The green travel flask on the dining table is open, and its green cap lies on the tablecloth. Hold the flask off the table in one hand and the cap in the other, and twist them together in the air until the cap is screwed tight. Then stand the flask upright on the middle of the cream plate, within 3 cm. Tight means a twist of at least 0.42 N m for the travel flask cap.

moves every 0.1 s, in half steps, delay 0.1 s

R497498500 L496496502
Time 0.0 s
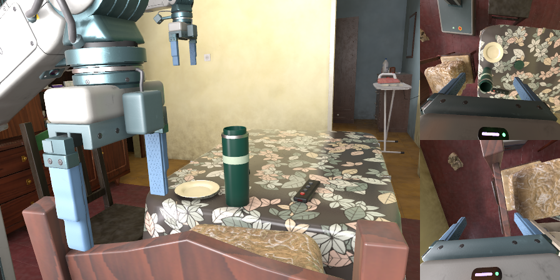C513 R477535323500600500542500591110e400514358 L482496520500600500541500591110e425431590

R502498504 L496496504500496500500
R507496515501502499500 L497496506501490499500
R519496532506504500500 L503498511501480499500
R532496553508508500500 L510498515501468499500
R547496575517514500500 L519498521500454497500
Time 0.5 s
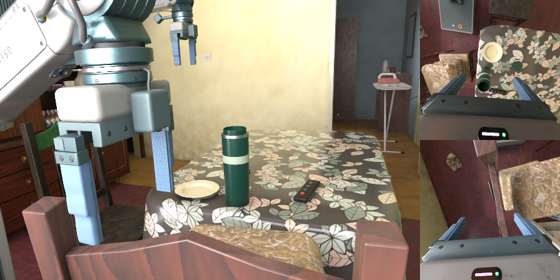C513 R479535327500600501543499590110e401513359 L482496521500600501535499594110e425433590

R562494598525522499500 L527498526497440497500
R569492610535530501500 L536502529494430497500
R571490617544536503500 L543504530489424497500
R562490606545538505500 L542506526487428499500e508610500
R547490587544536503500 L537508516486440500500e510628493
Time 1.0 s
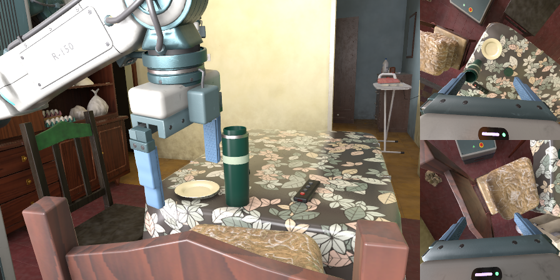C513 R493534347501597523559481579110e409506365 L490496526502600497490503599110e425440591

R537490568538534503500 L531510511487450502500
R532490559538532503500 L530510509486452503500
R535490564544538503500 L536516506483444506500
R540488571552544503500 L544522503478436509500
R546484574557550504500 L551532496472432515500
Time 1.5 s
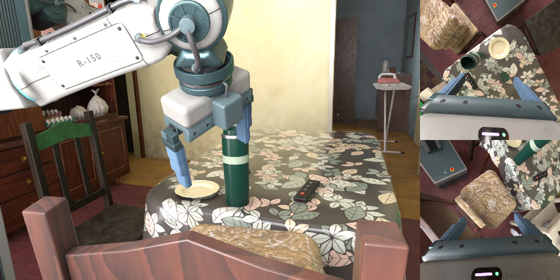C513 R502533363508587549577463552110e413500365 L499499528502599487451512586110e426459590

R547484572560552504500 L556540487468430519500
R547482567561552506500 L557548475467432523500
R544484561561552506500 L556552459465434528500
R541482556562552504500 L552554442465438533500
R538482550561552503500 L549552431467444535500
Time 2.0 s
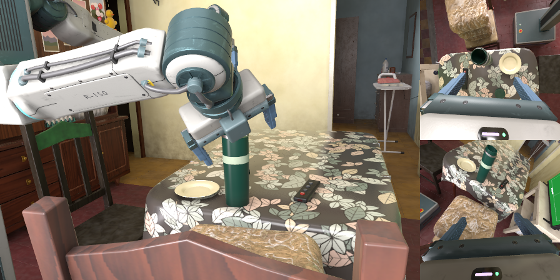C513 R512530378528561575589455503110e412503366 L511509524498593464414517548110e432483581

R536482549561552503500 L541546426471454533500
R536482546560552504500 L531538430475466529500
R538482544561552506500 L521528443481476523500
R535482542561552506500 L512518459488484516500
R532482536560550504500 L505508477
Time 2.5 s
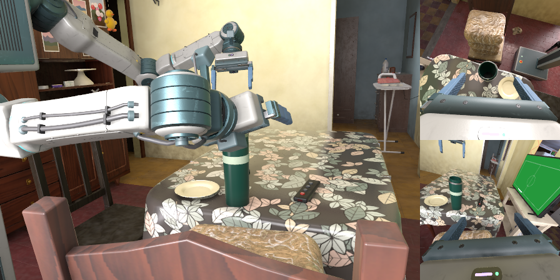C513 R521527388556528578582468452110e405515373 L519518510491583445402502519110e440500563

R529484530557548504500 L500500489497496503500
R523486522550542503500
R517488517541536503500
R512490511531526502500
R507492507521518501500
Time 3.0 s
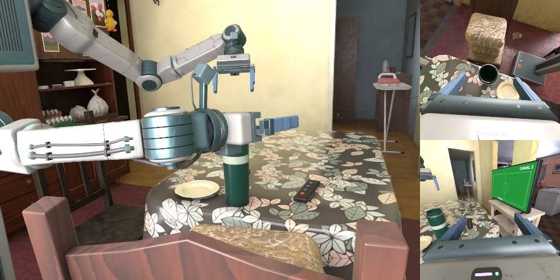C513 R527524393578504562563494422110e398524384 L520519508490582444401500516110e442502560

hold
hold
hold
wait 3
R494494500 L494494500
hold
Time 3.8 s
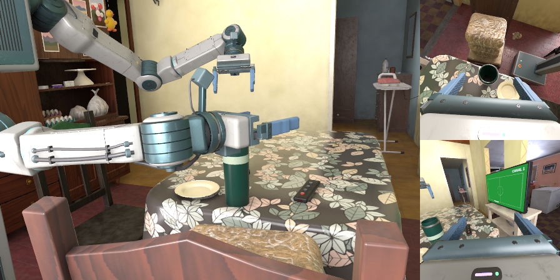C513 R528524394581500558558500419110e396526388 L520519508490582444401500516110e442502560

L493494499
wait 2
L497496500
L497496500
R496500499 L497498500
R496510499e503510500 L496508499e504516493
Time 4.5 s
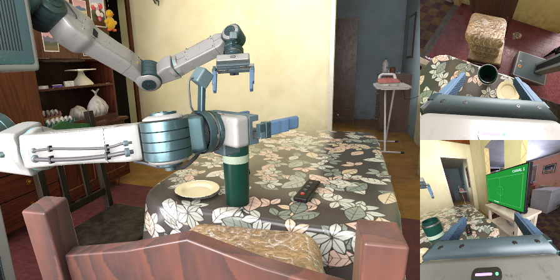C513 R528524394581500558558500419110e396526388 L520519508490582444401500516110e441502561

R496526499e503528500 L496526499e504532493
R496546499e504544498 L496546499e503550494
R497560500e503550497 L499560499e501560493
R499560499e503552497 L499562499e501560493
R499558499e503552497 L499558499e501560493
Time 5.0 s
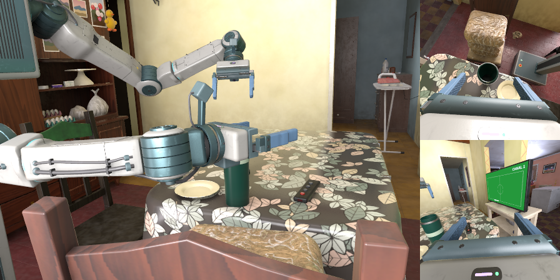C513 R528531394581500558558500419110e396532388 L519525508490582444401500517110e441509561

R496552499e504552498 L496552499e503558494
R496552499e504552498 L494550500e503556494
R496542499e503552500 L494542500e504554496
R497528500e504542501 L496528499e507542496
hold
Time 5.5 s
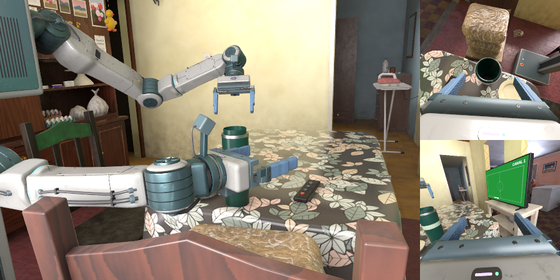C513 R528543394581500558558500419110e396544388 L519538508490582444401500517110e441520561

R497500500
hold
hold
hold
hold
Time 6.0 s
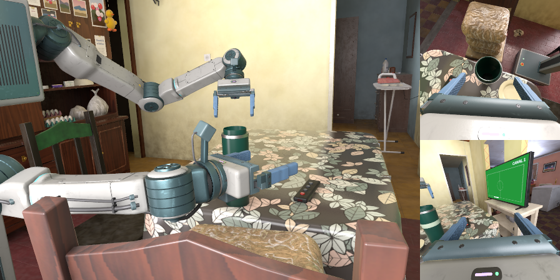C513 R528544394581500558558500419110e396547388 L519539508490582444401500516110e441523561

L498504496
L500510492
L500522480
L499534472
L499548463
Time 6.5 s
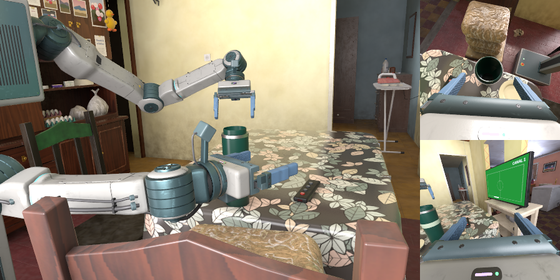C513 R528545394581500558558500419110e396547388 L520541507490582444401500517110e441524560

L499556458
L496556460
L493548463
L494534475
L494520483
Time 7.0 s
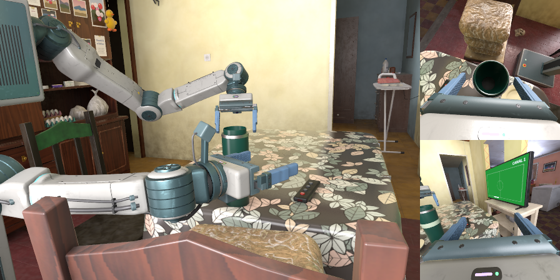C513 R528545394581500558558500419110e396547388 L520552499490582444401500517110e441532553

hold
L496502496
hold
hold
hold
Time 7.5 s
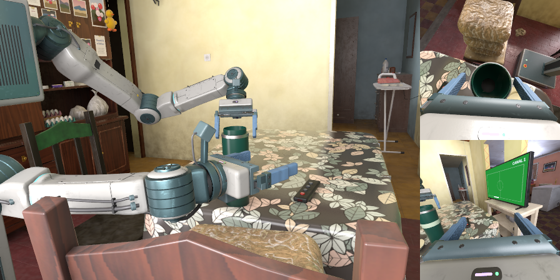C513 R528545394581500558558500419110e396547388 L519556497490582444401500517110e440534551

L496496499500500500460
L496496499500500500460
L497496500500500500460
hold
L499496499500500500460
L499496499500500500490
L497494497500500500490
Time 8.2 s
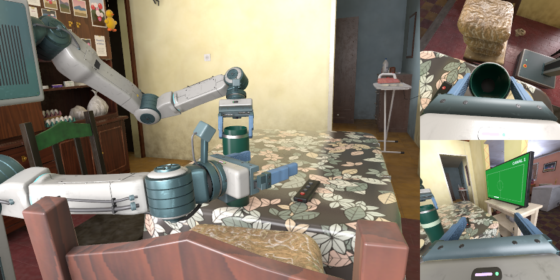C513 R528545394581500558558500419110e396547388 L519556497490582443401500517086e440534551

L496488499500500500490
L497480497
L503466491
L509454481500502497500
L520444461
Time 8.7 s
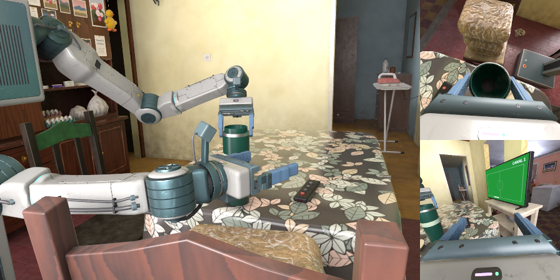C513 R528545394581500558558500419110e396547388 L520554497490582444401499517086e441533551

L531440441499504499500
L543444414499506499500
L554454391499506499500
L556464371499508499500
L555472359499508499500
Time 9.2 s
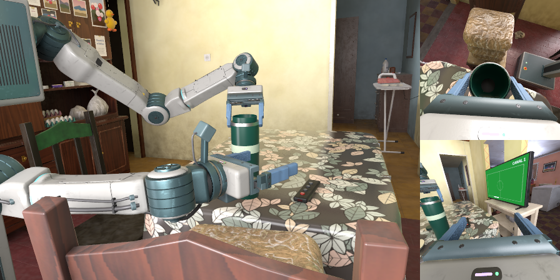C513 R528545394581500558558500419110e396547388 L527544484489582444402500520086e452532535

L550476352500508500500
L545480349499508499500
L539478346500508500500
L533478344499508499500
L529478342500506500500
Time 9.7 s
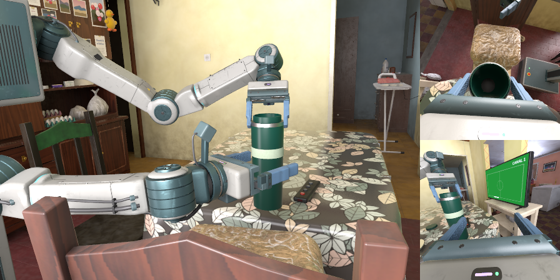C513 R528545394581500558558500419110e396547388 L539540454485582444403500526086e464526503

L523480342499506499500
L515484345500506500500
L505488350499506499500
L493494363500506497500
L483498382500506497490
